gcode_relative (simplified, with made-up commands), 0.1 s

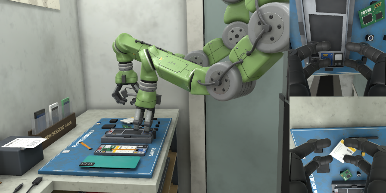R 506 -277 84, 0 -8 -100, -100 0 0, 21, tips 18 -19 131, 18 18 130, -18 18 131, -18 -18 131. L 403 -59 39, 18 -9 -98, 1 -100 10, 25, tips 18 21 130, 18 -20 131, -18 -20 130, -18 21 131. Base. Camera 195 910 349, 19 -96 -19, -98 -19 -5

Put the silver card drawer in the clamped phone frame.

T1 G91 G1 X8.6 Y2.4 Z-3.8
T2 G91 G1 X0.4 Y0.2 Z3.3 A0.0 B0.0 C0.0 S24.5
